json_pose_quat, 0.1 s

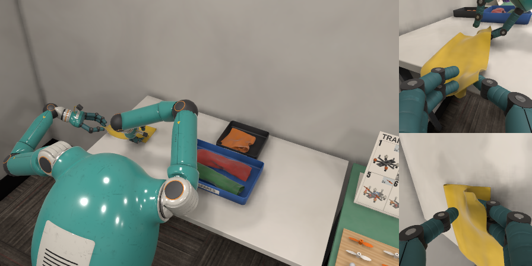R 504 166 41, 69 3 -73, -73 4 -68, 18, tips 0 -18 146, 12 17 147, -12 17 147. L 474 361 28, 38 -87 -31, -92 -37 -9, 17, tips 0 18 145, 12 -17 147, -12 -17 147. Base. Camera -632 -590 1163, 71 29 -64, 42 -91 5
{"right": {"position": [0.504, 0.166, 0.041], "rotation": [0.276, -0.647, 0.667, -0.246], "gripper": 0.018, "thumb": [0.000, -0.018, 0.146], "index": [0.012, 0.017, 0.147], "middle": [-0.012, 0.017, 0.147]}, "left": {"position": [0.474, 0.361, 0.028], "rotation": [0.298, 0.656, -0.474, 0.506], "gripper": 0.017, "thumb": [0.000, 0.018, 0.145], "index": [0.012, -0.017, 0.147], "middle": [-0.012, -0.017, 0.147]}, "base": [0.000, 0.000, 0.000]}

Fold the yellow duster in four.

{"right": {"position": [0.493, 0.166, 0.044], "rotation": [0.275, -0.647, 0.668, -0.246], "middle": [-0.012, 0.017, 0.146]}, "left": {"position": [0.469, 0.368, 0.031], "rotation": [0.307, 0.663, -0.463, 0.501], "gripper": 0.018, "index": [0.012, -0.017, 0.146], "middle": [-0.012, -0.017, 0.146]}}
